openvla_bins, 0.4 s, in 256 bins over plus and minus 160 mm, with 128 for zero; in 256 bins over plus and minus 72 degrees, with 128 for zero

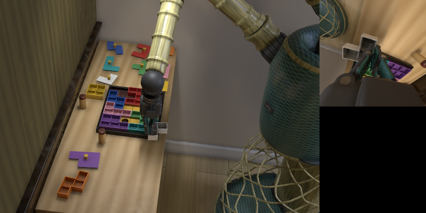R -45 84 1745, -8 75 65, -100 -3 -9, 2. Camera 1291, 7 -75 -65

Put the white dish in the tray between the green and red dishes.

133 92 170 124 167 163 0
